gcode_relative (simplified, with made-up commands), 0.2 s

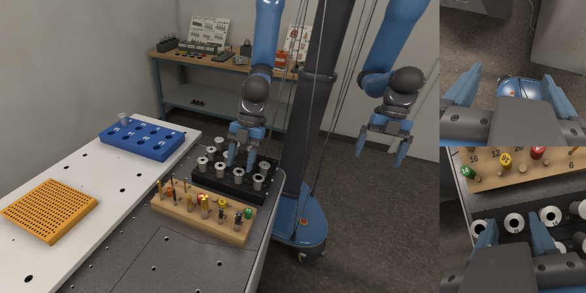R 560 -125 989, 38 0 -92, -2 -100 0, 50. L 377 240 1013, 37 0 -93, 1 -100 0, 94. Base. Camera 1068 40 1449, -73 -33 -60, -42 91 1

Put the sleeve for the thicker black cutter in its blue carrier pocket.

T1 G91 G1 X0.8 Y-0.4 Z-19.3
